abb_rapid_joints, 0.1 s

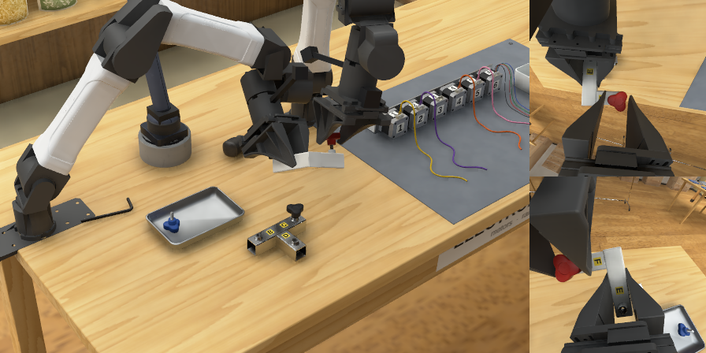R joints 76 39 77 76 152 -100, 324 62 144, 84 -30 -45, -14 -92 35, 25. L joints 25 10 83 75 78 14, 332 121 171, 11 -28 -96, 24 94 -25, 38. Camera 1216 -700 986, -63 49 -60, 60 80 2
T_ROB_R: MoveAbsJ [76.3,38.6,77.3,76.3,152.3,-99.7], vmax, fine, tool0;
T_ROB_R: g_MoveTo 24.6;
T_ROB_L: MoveAbsJ [25.4,9.6,83.3,74.5,78.2,13.9], vmax, fine, tool0;
T_ROB_L: g_MoveTo 37.6;

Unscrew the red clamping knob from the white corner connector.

T_ROB_R: g_MoveTo 14.6;
T_ROB_L: MoveAbsJ [20.8,7.2,88.2,70.8,70.6,22.4], vmax, fine, tool0;
T_ROB_L: g_MoveTo 25.2;
